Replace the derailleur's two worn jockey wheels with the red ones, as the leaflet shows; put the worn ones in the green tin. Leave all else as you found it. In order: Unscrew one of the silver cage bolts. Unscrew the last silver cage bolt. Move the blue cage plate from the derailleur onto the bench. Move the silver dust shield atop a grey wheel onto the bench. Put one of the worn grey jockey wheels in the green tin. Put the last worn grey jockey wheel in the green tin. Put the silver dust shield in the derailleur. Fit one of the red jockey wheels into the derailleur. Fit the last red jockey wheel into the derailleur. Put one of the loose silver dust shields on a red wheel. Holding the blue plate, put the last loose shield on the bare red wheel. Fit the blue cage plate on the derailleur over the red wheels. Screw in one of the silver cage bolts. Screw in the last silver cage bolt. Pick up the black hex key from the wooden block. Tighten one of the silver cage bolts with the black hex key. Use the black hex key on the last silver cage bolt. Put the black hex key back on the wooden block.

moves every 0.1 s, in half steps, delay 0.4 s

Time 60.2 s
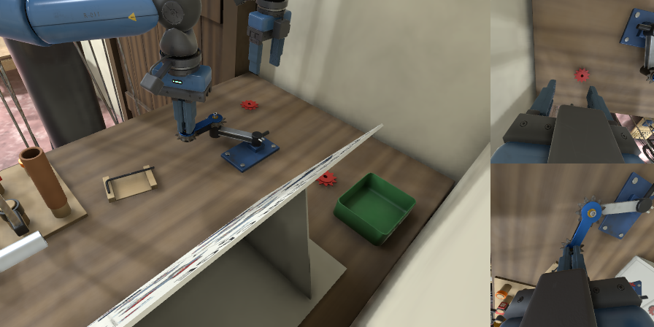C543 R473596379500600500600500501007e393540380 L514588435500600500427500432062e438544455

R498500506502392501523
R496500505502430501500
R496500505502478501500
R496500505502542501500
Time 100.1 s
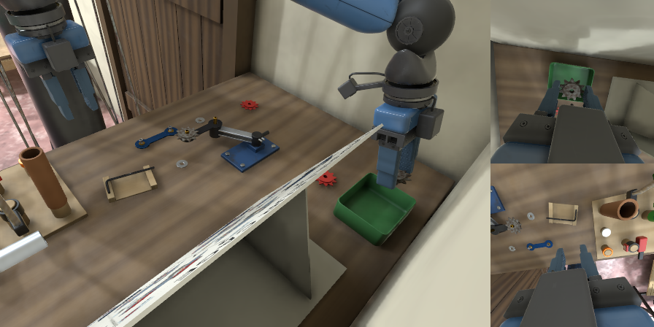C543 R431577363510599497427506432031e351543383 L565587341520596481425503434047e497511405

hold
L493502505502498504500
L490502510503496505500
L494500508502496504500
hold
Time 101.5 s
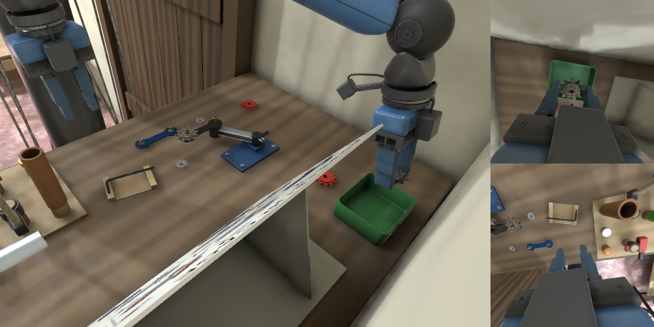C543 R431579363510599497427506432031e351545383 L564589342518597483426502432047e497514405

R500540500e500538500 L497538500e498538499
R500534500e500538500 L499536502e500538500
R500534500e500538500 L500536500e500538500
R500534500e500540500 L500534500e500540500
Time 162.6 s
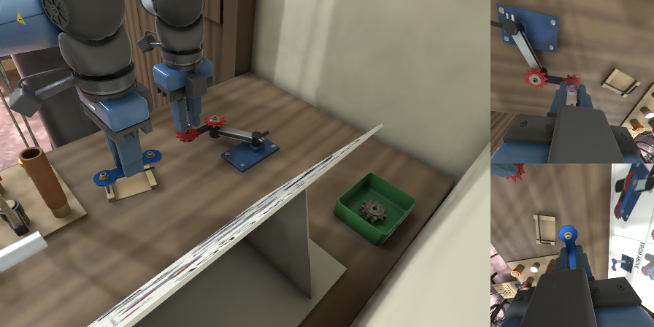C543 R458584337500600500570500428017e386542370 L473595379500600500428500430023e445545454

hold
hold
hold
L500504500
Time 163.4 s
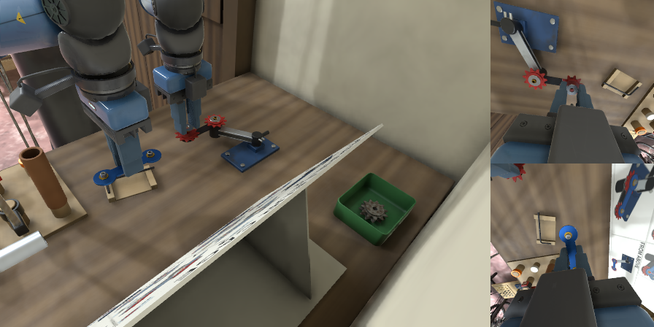C543 R457584337500600500570500428017e386542370 L473595379500600500428500430023e445545454

L500508500
hold
hold
hold
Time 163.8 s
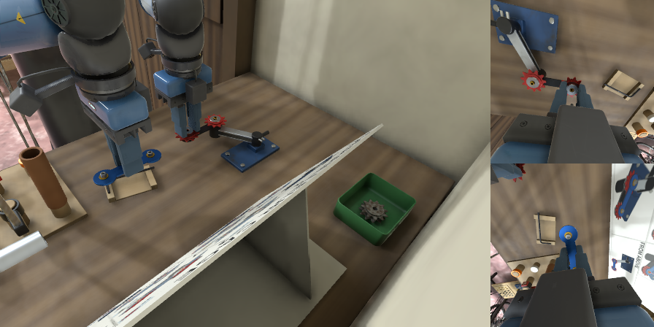C543 R457584337500600500570500428017e386542370 L473598379500600500428500430023e445545454

L501500498500500500510
hold
hold
hold
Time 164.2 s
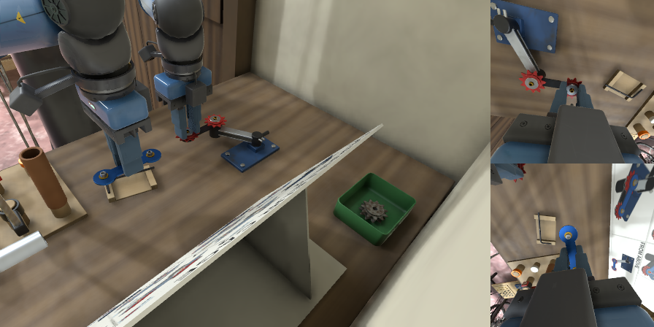C543 R457584337500600500570500428017e386542370 L473599379500600500428500430023e445545454

hold
hold
R504500514 L502486504500500500494
R514504537 L504464508
R525506558 L519460530
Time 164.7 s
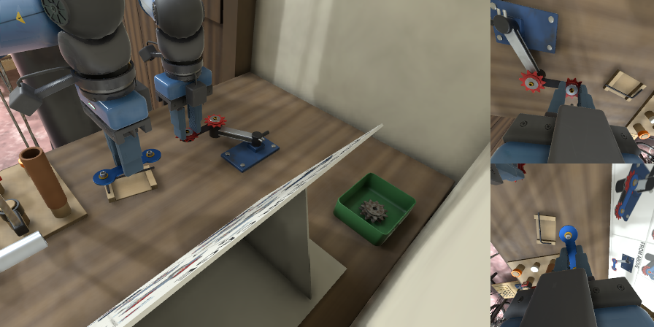C543 R457584337500600500570500428017e386542370 L473599379500600500428500430033e445545454

R533508572 L546474564
R535510579 L563486588501502498500
R535510579 L568490595
R533510577 L568492595
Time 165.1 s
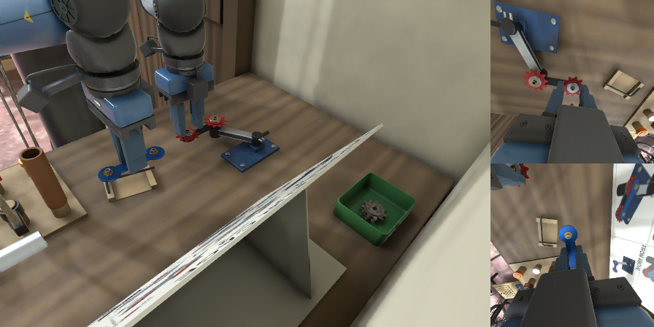C543 R460585342500600500570500428017e387542372 L474594380500600500428500430027e444545455

R533508577 L568494595
R533508577 L567494596
R533510577 L570492596501502498500
R533510574 L568492595
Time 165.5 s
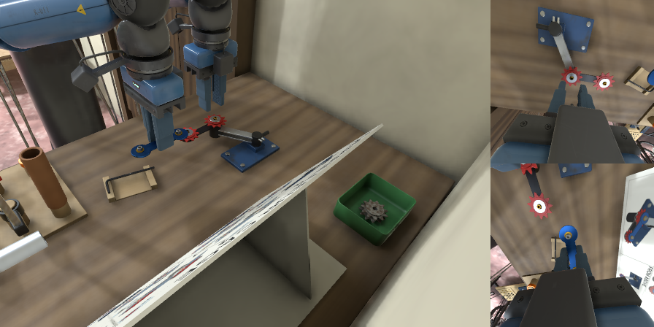C543 R468587360500600500570500428017e391541375 L488590399500600500428500431027e438544461

R531510570 L566492590
R523512551 L556494575
R512518527 L539496554
R504518511 L522498530
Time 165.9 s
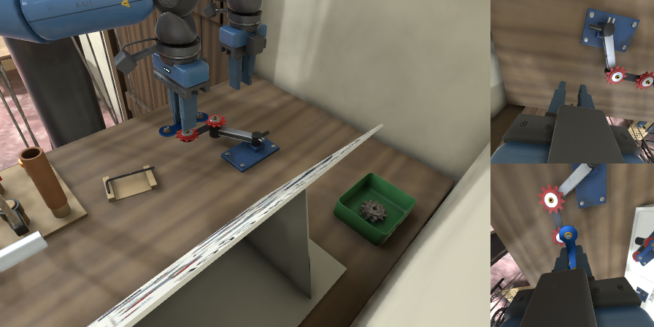C543 R475589377500600500570500428017e397539379 L503589420500600499427499431027e435544458

L509498512
hold
L500500500
hold
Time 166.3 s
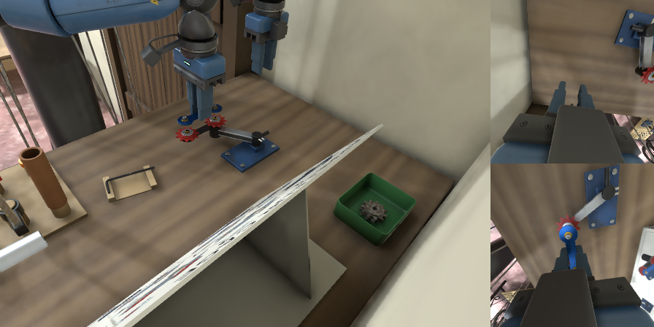C543 R480593386500600500570500428017e400538382 L514587435500600499427500431027e438544455

hold
hold
hold
R498506499
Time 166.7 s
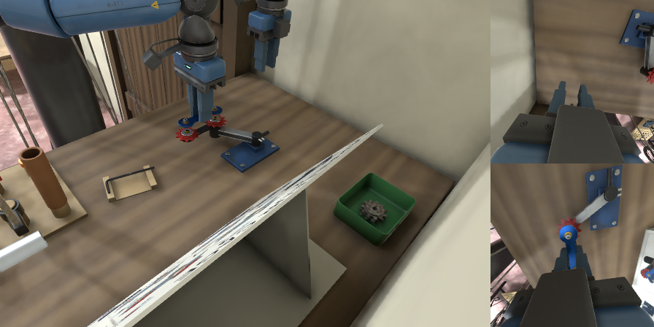C543 R480593386500600500570500428017e400538382 L515587435500600500427500432027e438544455

R498512499500502500500
R500512500
R500510500
R501506498
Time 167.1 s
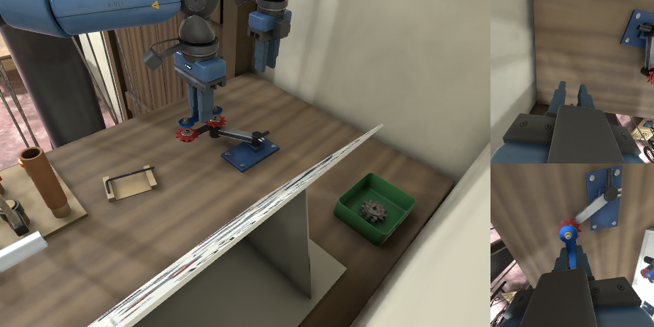C543 R480593386500600500570500428017e400538382 L515588435500600500427500432027e438544455

R501502496
R504500498
R503500502
R501498506
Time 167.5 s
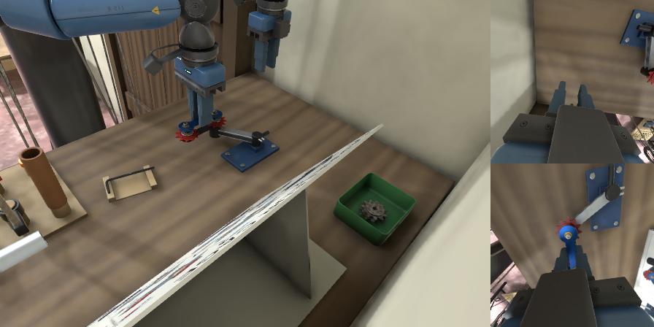C543 R480596386500600500569500428017e400538381 L515588435500600500427500432027e438544455

R498498506
R495500503
R494500501
R494498498
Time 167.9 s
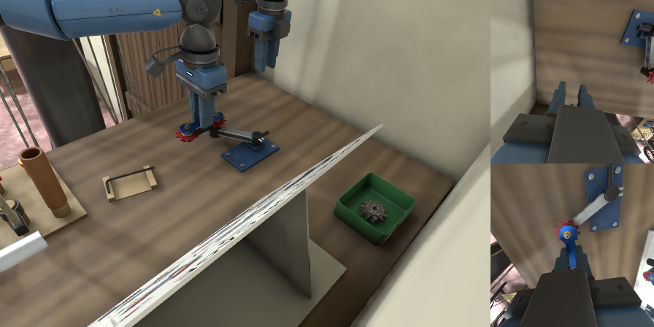C543 R480596386500600500569500428017e400538382 L515587435500600500427500432027e438544455

R495498496
R499500494
R502500494
R505500497
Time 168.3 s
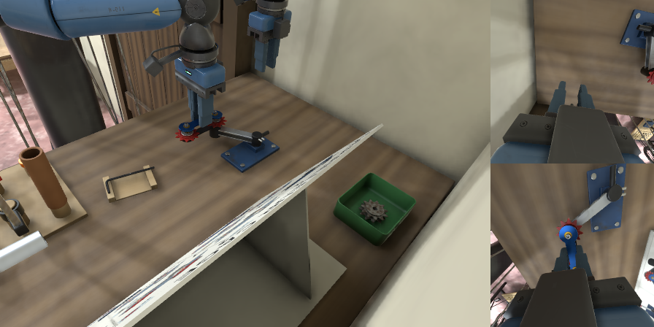C543 R479596387500600500569500428017e399538382 L515588435500600500427500432027e438544455

R506500499
R503498502
R499498504
hold
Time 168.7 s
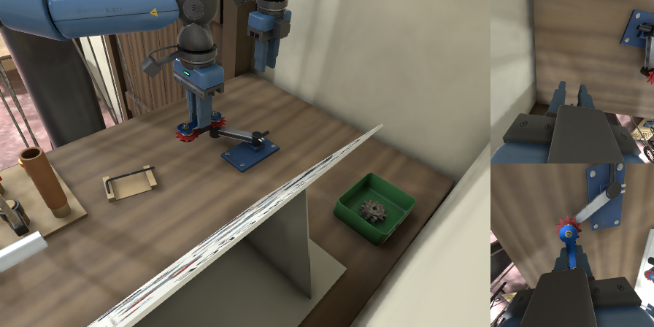C543 R479596386500600500569500428017e399538381 L515587435500600500427500432027e438544455

R498500503
R499500502
hold
hold
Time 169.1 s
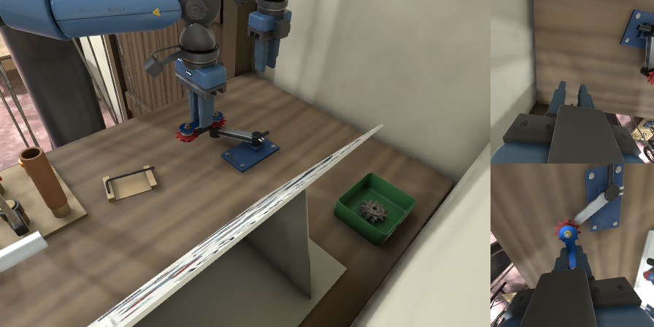C543 R480596386500600500569500428017e400538381 L515588435500600500427500432027e438544455

R500500500
R500504500
R500508500
R500508500
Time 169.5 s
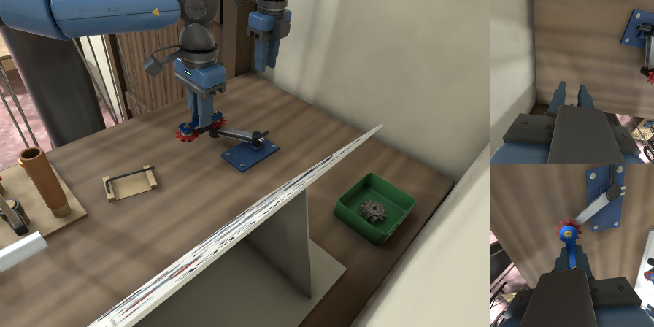C543 R480596386500600500569500428017e400538382 L515588435500600500427500432027e438544455

R500506500
R500504500
hold
hold
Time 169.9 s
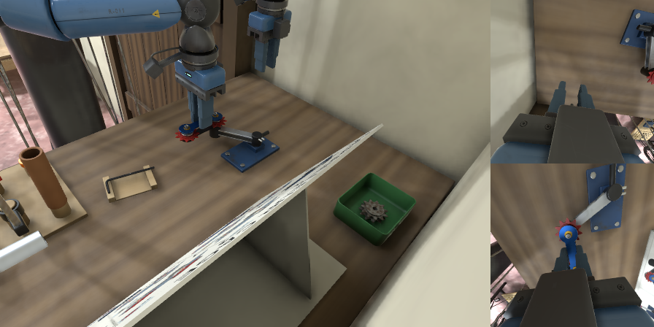C543 R480598386500600500569500428017e400538382 L515588435500600500427500432027e438544455

R498500499499500502511
hold
hold
hold
